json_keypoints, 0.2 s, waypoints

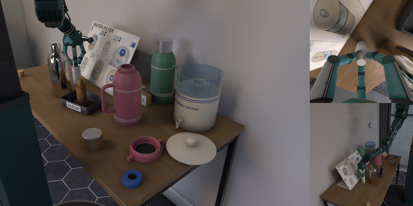R 434 362 117, 0 0 -100, -100 10 0, 25, tips 0 -20 153, 18 11 152, -18 10 152. Base. Camera -331 -646 571, 72 49 -48, 58 -81 4
{"arm": {"points": [434.3, 362.1, 236.7, 456.5, 360.2, 116.7, 412.1, 364.6, 116.7], "thumb": [0.0, -20.0, 152.5], "index": [18.3, 10.6, 152.4], "middle": [-18.0, 10.4, 152.4]}, "base": [0.0, 0.0, 0.000]}

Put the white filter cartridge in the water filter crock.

{"arm": {"points": [434.2, 361.9, 236.7, 447.1, 361.0, 116.7, 421.4, 363.6, 116.7], "thumb": [0.0, -13.1, 149.5], "index": [9.3, 5.6, 148.4], "middle": [-9.0, 5.4, 148.4]}, "base": [-0.1, 0.0, 0.000]}
